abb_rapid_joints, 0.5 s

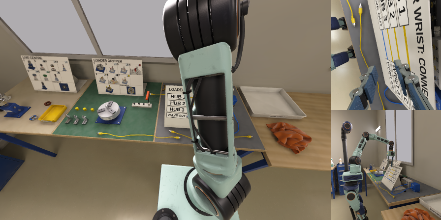R joints -40 30 -60 100 24 72 58, 466 -45 1119, -11 -1 -99, 99 9 -11, 36. Torso joints 430. Base. Camera -5 141 1559, 62 5 -79, 8 -100 0
MoveAbsJ [-40.3,29.9,-60.4,100.2,24.2,72.1,58.0], vmax, fine, tool0;
g_MoveTo 36.4;
Set_torso [429.6];
Set_base [0.0,0.0,0.0];

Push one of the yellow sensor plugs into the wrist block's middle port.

MoveAbsJ [-23.9,47.3,-53.1,63.7,29.5,98.9,66.7], vmax, fine, tool0;
